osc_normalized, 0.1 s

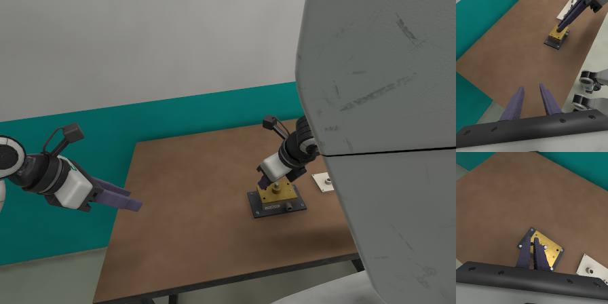R 517 -41 107, 46 18 -87, 37 -93 0, 8. L 496 299 181, 30 -44 -85, -83 -56 0, 42. Base. Camera 76 136 586, 78 -15 -61, -24 -97 -8

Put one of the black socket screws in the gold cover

[0.002, 0.005, -0.046, 0.000, 0.000, 0.000, 1.00, 0.000, 0.000, 0.000, 0.000, 0.000, 0.000, 0.34, 0.000, 0.000, 0.000]
